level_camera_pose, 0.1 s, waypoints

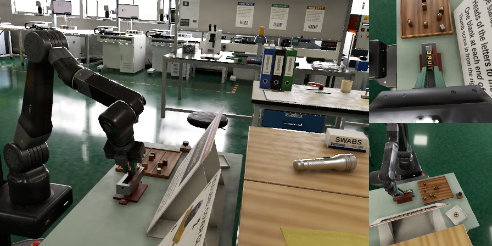R -143 489 977, 10 88 47, 98 0 -21, 16. Camera 577, 2 32 95, 100 -6 0
R464622494510588547598500479016

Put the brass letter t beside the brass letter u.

R464624494510588547598500480012
